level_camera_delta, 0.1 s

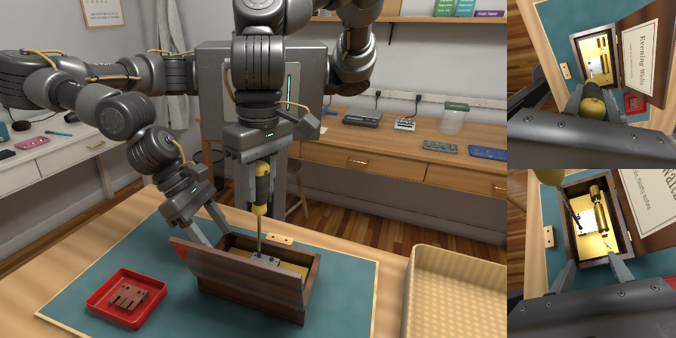R -75 406 479, 54 81 -22, -38 0 -92, 59. L 7 281 458, 0 100 -1, -75 0 -66, 32. Camera 488, 0 47 88, 100 1 0

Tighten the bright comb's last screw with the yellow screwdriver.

R500503500500500500501 L500503500501500500469
